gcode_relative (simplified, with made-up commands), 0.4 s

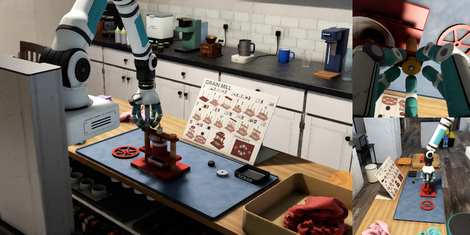R 521 116 177, 0 0 -100, 70 71 0, 33, tips 0 -25 147, 23 -8 147, 15 20 147, -15 20 147, -24 -7 146. Base. Camera -710 -1021 804, 73 59 -34, 63 -78 0

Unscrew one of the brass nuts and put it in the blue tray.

G91 G1 X-0.2 Y0.3 Z0.0 A0.1 B-0.3 C-44.0 S33.2
